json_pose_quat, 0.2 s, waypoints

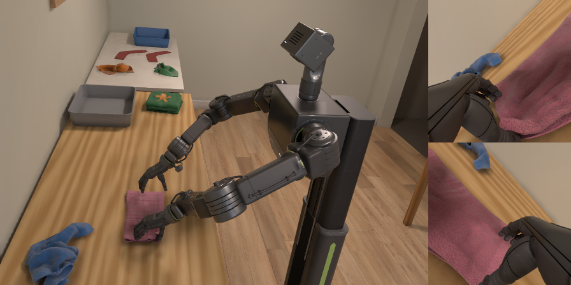R 522 -202 45, -3 0 -100, 100 7 -3, 78, tips 12 -6 104, 18 84 105, 3 85 105, -11 85 102, -23 84 88. L 540 46 21, 19 -2 -98, -98 7 -19, 63, tips 13 -1 104, 18 -77 105, 3 -77 105, -11 -77 102, -23 -76 91. Base. Camera 551 1151 964, -16 -88 -46, -99 13 10
{"right": {"position": [0.522, -0.202, 0.045], "rotation": [0.013, -0.681, -0.732, 0.012], "gripper": 0.078, "thumb": [0.012, -0.006, 0.104], "index": [0.018, 0.084, 0.105], "middle": [0.003, 0.085, 0.105], "ring": [-0.011, 0.085, 0.102], "little": [-0.023, 0.084, 0.088]}, "left": {"position": [0.540, 0.046, 0.021], "rotation": [0.064, -0.679, 0.728, -0.070], "gripper": 0.063, "thumb": [0.013, -0.001, 0.104], "index": [0.018, -0.077, 0.105], "middle": [0.003, -0.077, 0.105], "ring": [-0.011, -0.077, 0.102], "little": [-0.023, -0.076, 0.091]}, "base": [0.000, 0.000, 0.000]}

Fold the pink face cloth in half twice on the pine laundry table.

{"right": {"position": [0.523, -0.202, 0.045], "middle": [0.003, 0.084, 0.105]}, "left": {"position": [0.540, 0.046, 0.018], "rotation": [0.055, -0.680, 0.729, -0.061], "index": [0.017, -0.076, 0.105], "middle": [0.004, -0.077, 0.105], "little": [-0.023, -0.079, 0.090]}}
